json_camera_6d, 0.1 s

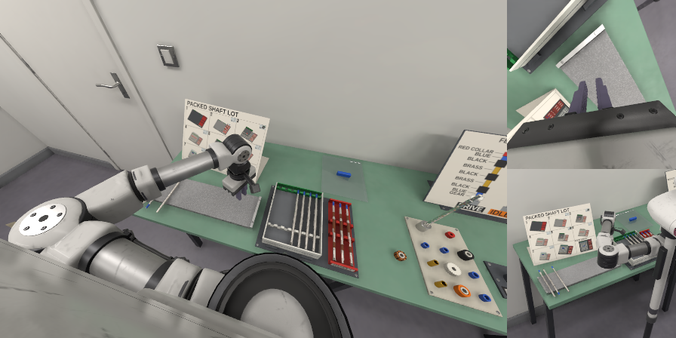R -45 94 628, 0 67 75, -65 57 -51, 17. Base. Head 16 49. Camera 1440, 0 -66 -75
{"arm": {"position": [-0.045, 0.094, 0.628], "rotation": [0.761, 0.484, -0.432, -0.648, 0.569, -0.506], "gripper": 0.017}, "base": [0.000, 0.000, 0.000], "head": [0.281, 0.848]}

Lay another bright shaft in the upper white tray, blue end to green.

{"arm": {"position": [-0.090, 0.085, 0.636], "rotation": [0.934, 0.270, -0.234, -0.357, 0.696, -0.623], "gripper": 0.017}, "base": [0.000, 0.000, 0.000], "head": [0.280, 0.848]}
